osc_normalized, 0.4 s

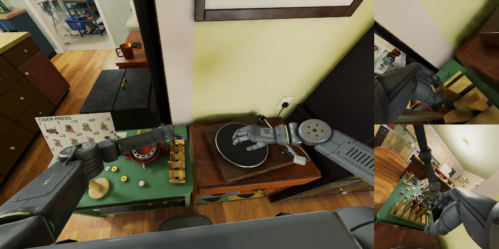R 360 -240 341, 14 37 -92, 34 86 39, 49, tips 12 8 104, 17 69 105, 3 70 105, -11 70 102, -23 72 92. L 566 33 126, 0 0 -100, -100 6 0, 15, tips 13 -25 105, 20 -51 106, 6 -53 106, -8 -33 56, -18 -32 50. Base. Head -6 52. Camera 129 -10 788, 62 -6 -78, -10 -99 0

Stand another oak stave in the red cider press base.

[0.000, 0.000, 0.000, 0.000, 0.000, 0.000, -0.20, 0.000, 0.000, 0.000, 0.000, 0.000, 0.000, 0.000, 0.000, 0.000, 0.000, 0.000, 0.000, 0.000, 0.000, 0.000, -0.003, -0.002, -0.011, 0.000, 0.000, 0.000, 0.90, 0.001, -0.007, -0.006, 0.002, 0.021, 0.004, 0.000, 0.050, 0.001, 0.000, 0.000, 0.000, 0.000, 0.000, 0.000, 0.000, 0.000, 0.000, 0.000, 0.000]
